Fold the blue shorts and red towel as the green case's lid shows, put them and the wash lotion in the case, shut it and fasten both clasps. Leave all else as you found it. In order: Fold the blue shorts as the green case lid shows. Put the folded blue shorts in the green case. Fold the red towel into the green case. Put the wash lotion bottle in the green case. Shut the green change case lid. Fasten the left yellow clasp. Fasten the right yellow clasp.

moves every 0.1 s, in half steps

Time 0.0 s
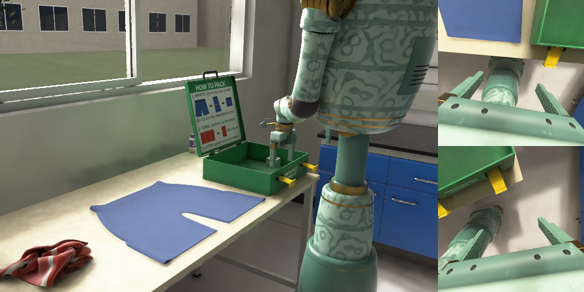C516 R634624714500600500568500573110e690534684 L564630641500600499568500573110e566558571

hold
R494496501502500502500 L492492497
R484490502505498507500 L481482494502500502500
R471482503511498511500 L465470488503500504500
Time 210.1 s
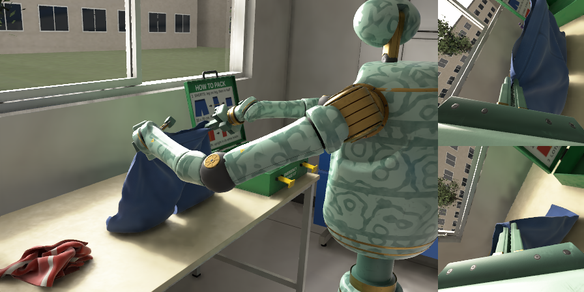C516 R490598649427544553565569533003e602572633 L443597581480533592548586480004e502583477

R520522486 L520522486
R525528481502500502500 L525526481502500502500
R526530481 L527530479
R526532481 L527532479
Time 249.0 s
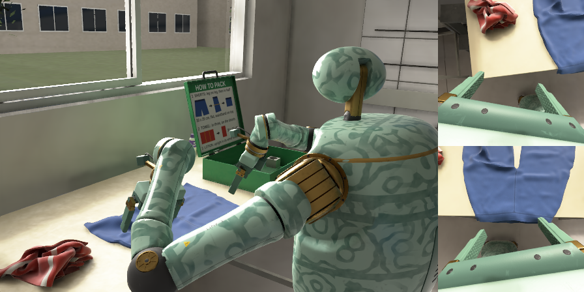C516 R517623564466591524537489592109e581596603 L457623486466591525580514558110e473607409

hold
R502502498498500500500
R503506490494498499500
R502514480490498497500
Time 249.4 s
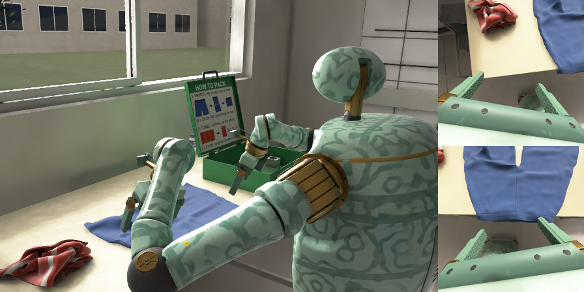C516 R517624563466592522536492593109e581596603 L457623486466591525580514558110e473607409

R503520472484496496500e502510498
R507526463480494496500e506514499
R508528455474494495500e506520497
R507530444468492494500e507526493
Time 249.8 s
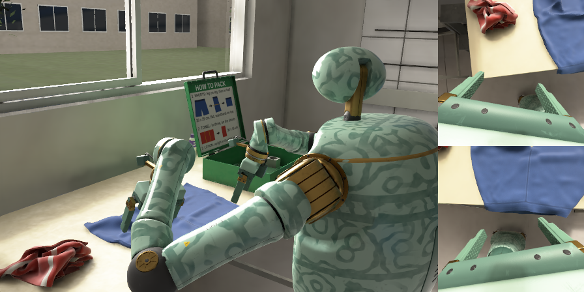C516 R518630555469595505533505594109e582600602 L457623486466591525580514558110e473607409

R506530434464490496500e509532493
R505526426460490497500e509534491
R502522420456490499500e511538489
R501516413451490502500e516542488
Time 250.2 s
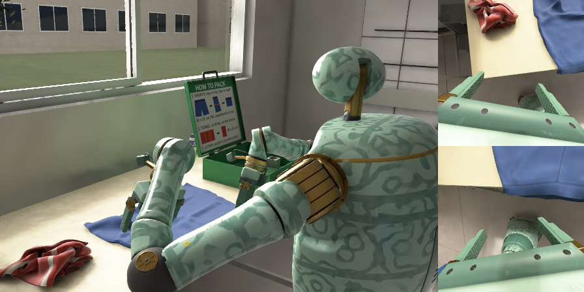C516 R518635539472593475526533591109e583607600 L457623486466591525580514558110e473607409

R497510411449492506500e520544486
R491500410444494509500e522546485
R484488413442496515500e525548481
R482478419441498519500e529550479
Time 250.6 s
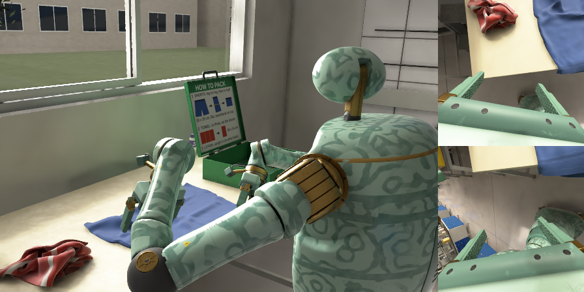C516 R516635520468573439518568571109e587616597 L457623486466591525580514558110e473607409

R475468428441504523500e531550478
R467458442440510527500e533550474
R463452459442516531500e538550472
R458450481446524534500e542550471
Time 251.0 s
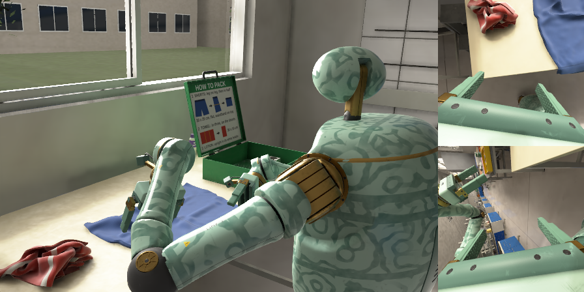C516 R509626509451534420506593536109e593626592 L457623486466591525580514558110e473607409

R456452501447532536500e544548467
R455456521451538536500e547546465
R458462543455546535500e547544463
R464472564460552531500e549540462
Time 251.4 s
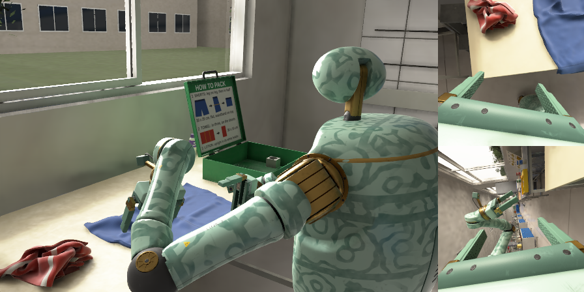C516 R501618513429497429489599507109e602635585 L457623486466591525580514558110e473607409

R470484581464558528500e549536460
R480498594471562523500e549534460
R493512604476566517500e551532458
R506526612478568513500e551526458
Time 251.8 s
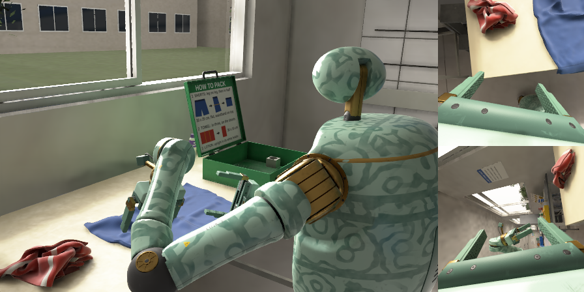C516 R496618535408470475471595494109e613642578 L457623486466591525580514558110e473607409

R522540614481568508500e550522458
R537550611486568502500e550520458
R547560607486568496500e548518457
R558564600489566493500e543514459
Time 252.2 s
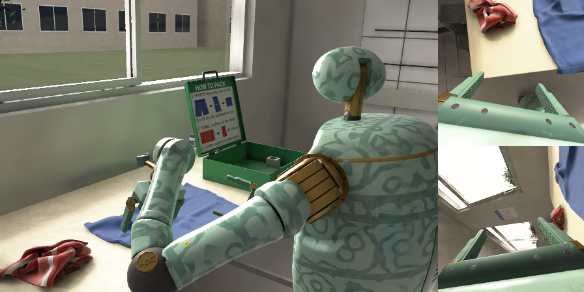C516 R505630558408470523469595499109e623645570 L457623486466591525580514558110e473607409

R570568589489562489500e541510461
R577570578490560487500e541508463
R582568569492556485500e537506464
R582566556492550483500e534504468
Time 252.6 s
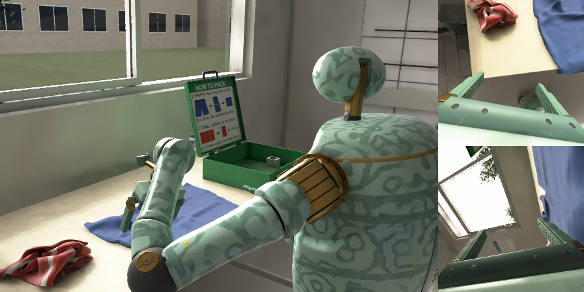C516 R519642573420480557477597503109e632647563 L457623486466591525580514558110e473607409

R581562546492544481500e532502470
R578556538494540483500e527500473
R573548529494536483500e523500477
R564542522494530485500e519500478
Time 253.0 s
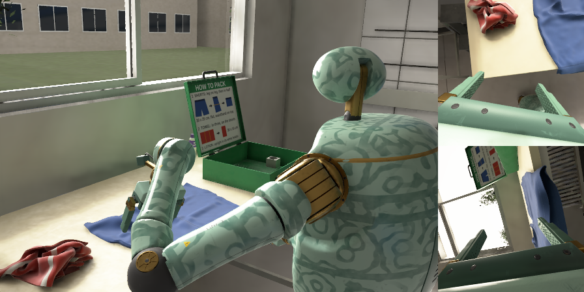C516 R535655581438492578491600503109e638646558 L457623486466591525580514558110e473607409

R555534515496526487500e516500482
R545526512495520489500e512500485
R534520506497514494500e509500489
R522512505499510496500
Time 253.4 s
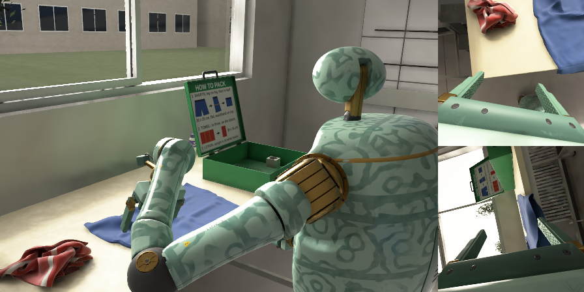C516 R545661584449499586499600501109e641646555 L457623486466591525580514558110e473607409

hold
hold
hold
hold
R500508504
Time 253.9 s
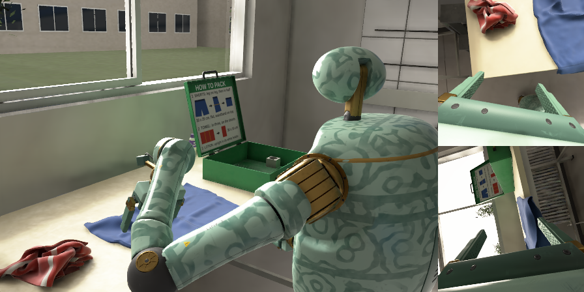C516 R546661584451500587500600500109e642646555 L457623486466591525580514558110e473607409

R497516508500500500494
R492526513
R490534519498500500496
R489538521
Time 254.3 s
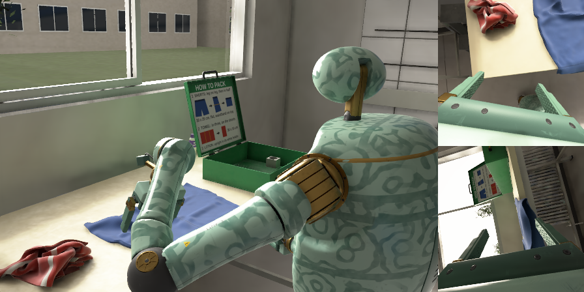C516 R544667587451500587500600500099e639647556 L457623486466591525580514558110e473607409

R490538519500500500495
R487534521
R487528523498500500497
R484516530
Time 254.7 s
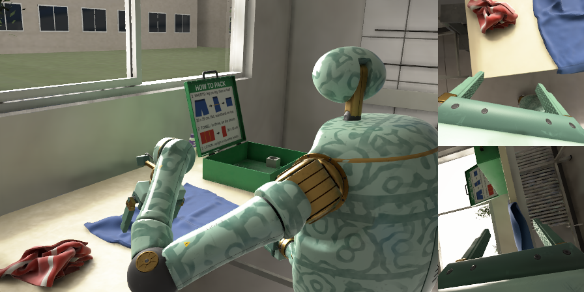C516 R542673591451500587500600500091e635648558 L457623486466591525580514558110e473607409

R481508536500500500496
R479502538
R479500536
R482500530
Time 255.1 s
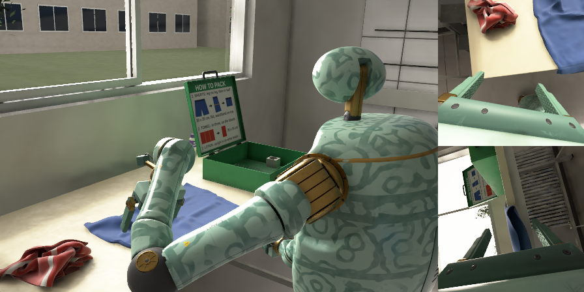C516 R537675599451500587500600500087e631648561 L457623486466591525580514558110e473607409

R487500523
R495500511
R500498504498498500497
R502498500498500500497
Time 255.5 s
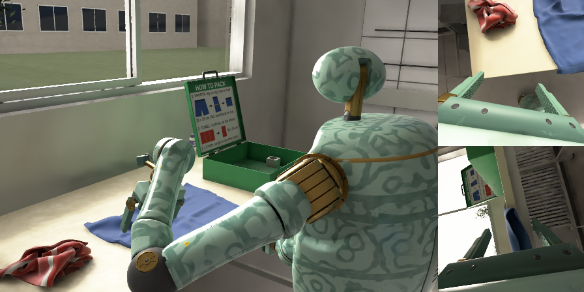C516 R536675602451500587500600500085e629647563 L457623486466591525580514558110e473607409

R500500498500500500500
R500500498
hold
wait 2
R500500500500500500481
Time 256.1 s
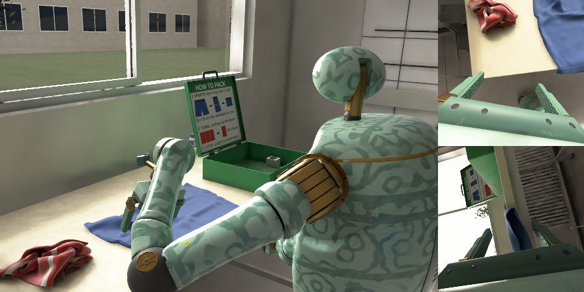C516 R536675602451500587500600500084e629647563 L457623486466591525580514558110e473607409

hold
hold
hold
R500498500500500500480
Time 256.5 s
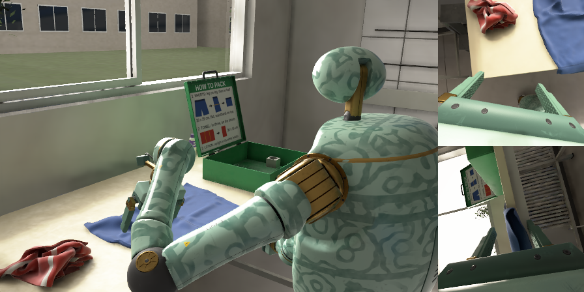C516 R536675602451500587500600500065e629647563 L457623486466591525580514558110e473607409

hold
hold
R502500500500500500485
hold
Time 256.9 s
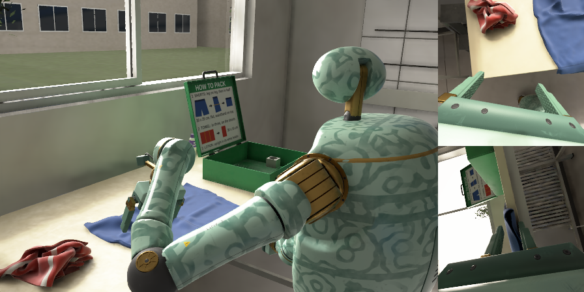C516 R536675602451500587500600500030e629647563 L457623486466591525580514558110e473607409

R500500498500500500485
hold
R500498500
R502498500500500500492
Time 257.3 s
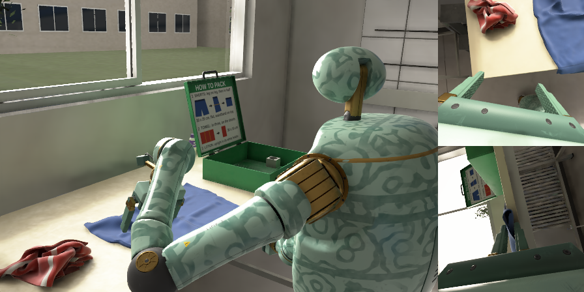C516 R536675602451500587500600500015e629647563 L457623486466591525580514558110e473607409

R502498500500500500492
R500500500500500500495
hold
hold
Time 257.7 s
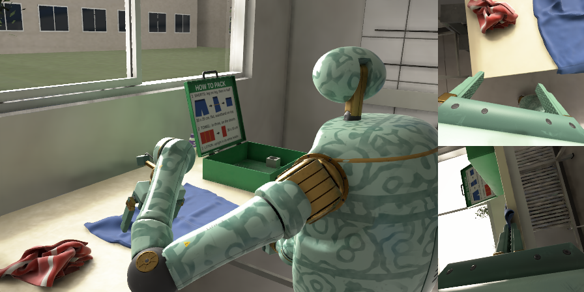C516 R536675602451500587500600500003e630647563 L457623486466591525580514558110e473607409

hold
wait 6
R500494500504500497500 L502502502500504502500
R498484500511500491500e499498506 L501508504499508506500
R496472500518500486500 L503512506501512510500
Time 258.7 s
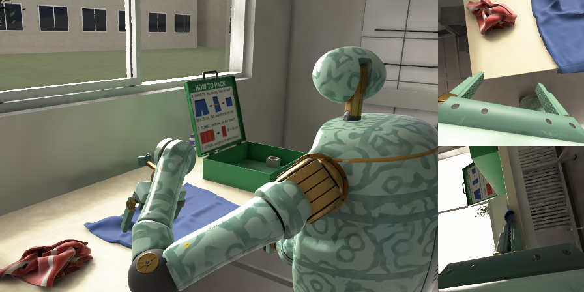C516 R536674602451498587503600503003e629647564 L457624487465590526581515556110e474608409

R496462500524500483500 L503514508501514512500
R497460496526500481500 L505516511501516512500
R495462491528500481500 L505518511501516512497
R491462489528500481500 L505516511500516514500
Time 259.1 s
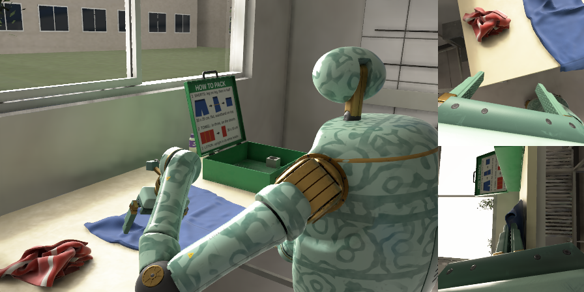C516 R535666601450489586516596522003e630647563 L458627489461587530586523546109e477614409

R492462487526500481500 L505516511502516514500
R490464487526500483500 L505516511502518514500
R490464485526500483500 L505516511500518514500e524534499
R488466482526500481500 L505516511500516514500
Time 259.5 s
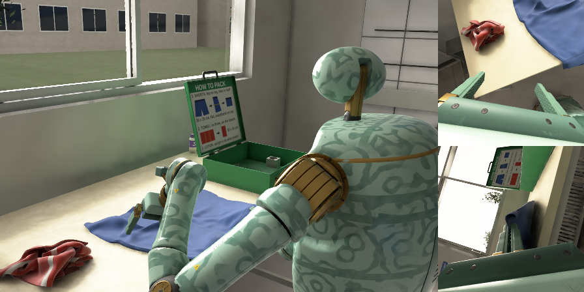C516 R532658598448480583529587539003e630648562 L459631491456582536588531535107e482621408

R486468480526498481500 L505516511501516512500
R487468478528498481500 L505516509501516512497
R485468476528500481500 L505516509500516514500
R483472476526500481500 L505516511500516514500
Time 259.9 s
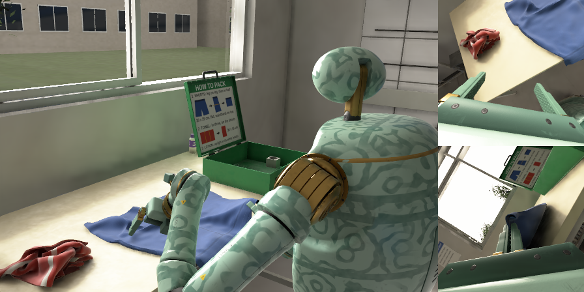C516 R529651594444471578541572556003e629648561 L460635493453578541588540525104e486626407

R481472474526500481500 L507516511501516512500
R481474474526500481500e494500501 L507516511503518512500
R481476472526498481500 L505516511502518514500
R480478469526498483500 L505516509500516514497
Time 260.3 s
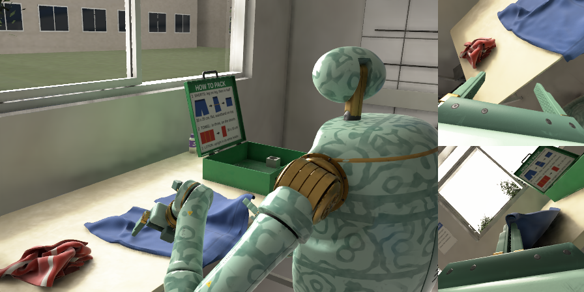C516 R525646588440465572550554568003e628649560 L461638496452573548586548514104e490628404

R478480469526500483500 L507518509501516512500
R478482469528500481500 L507518511501516512500
R478484467528498481500 L507516511500516514500
R478486467526498481500 L507516511500516514500
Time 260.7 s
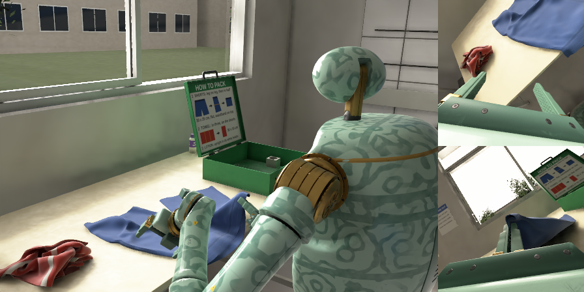C516 R521643582435460565555535576003e627650559 L462642498451569553583555505101e493629401

R476486467526500481500 L507516509502516514500
R476488465526500481500 L509516509503516512500
R476492463526500481500 L511512509504514515500
R476496465526498481500 L515512510504512517500
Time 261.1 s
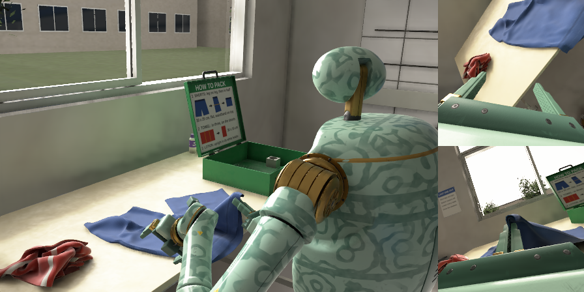C516 R515640574429458556559509581003e625651556 L463646500450562560576565495101e496629397

R476498465526498481500 L517512508504512517500
R476498465526500481500e490502499 L519512508506512517500
R476500465526500481500 L517512508506510519500
R476504467526498481500 L517512510506510519500
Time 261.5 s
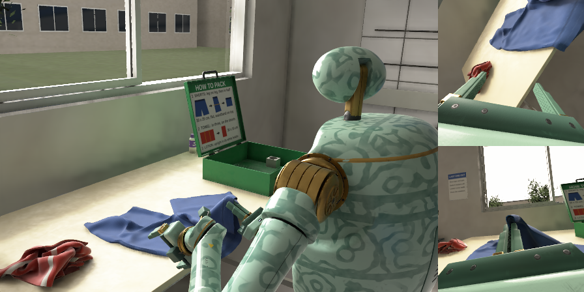C516 R510640567423458548558485580003e622651555 L467649502448554567566574492101e500631395

R476506467526498481500 L519512510506510517500
R478508467526500481500 L519512508506510517500
R478510465526500481500 L519512508506510517500
R478512467526500481500 L519512508506512517500
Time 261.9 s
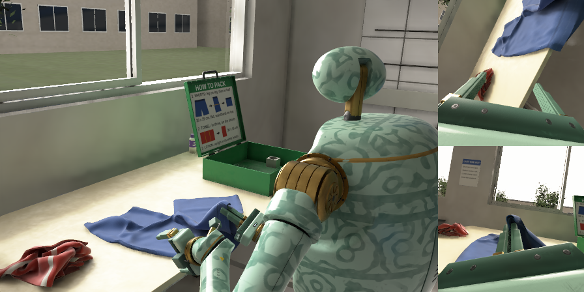C516 R505642560417461540554461575003e621652553 L471651504447544573555583490101e505633393

R478514469526498481500 L517512508506512519500
R480516469526498481500 L517512508506510519500
R481516472526500481500 L519512508506510517500
R481518472526500481500 L519512508506510517500
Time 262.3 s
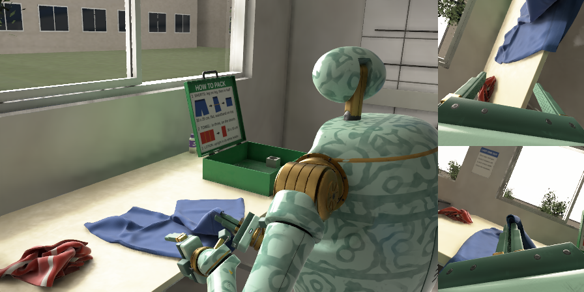C516 R500645553412466533547441565003e619653550 L475654506448534578543590490101e510634391

R481522474526500481500 L519512508506510517500
R483524476526498481500e495504491 L517510510504510519500
R485524476527498479500e495502489 L519510510506510519500
R485526478527500479500e496502483 L521514509506510517500
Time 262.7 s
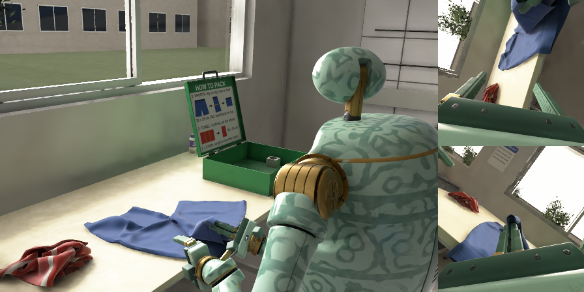C516 R496650548407473526537423552003e618654547 L478657509450524583530595490101e515637391

R487526478526500481500 L525514507506510515500
R488528480526500481500 L527516509506508515500
R490530485525500481500 L529516512506506513500
R492530485525500481500 L531518510506504513500
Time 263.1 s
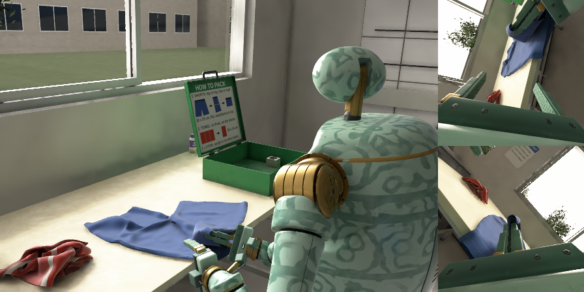C516 R493656544405480523527411537003e617655542 L483660510453516587520598493101e526642393

R492532487526500481500 L529516510506504515500
R491532489526500481500 L531516510506506515500
R493532491526498481500 L531518510504506513500
R497534492526498481500 L531522510504506513500
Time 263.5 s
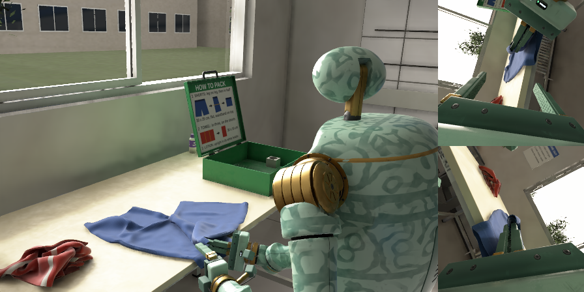C516 R491663542402490520514403519003e616655536 L490664513456508589510599496101e550648402

R499532494525500481500 L529520510504506513500
R498526498520502484500 L525514507505504511500
R498520498516500488500 L518508504505502509500
hold
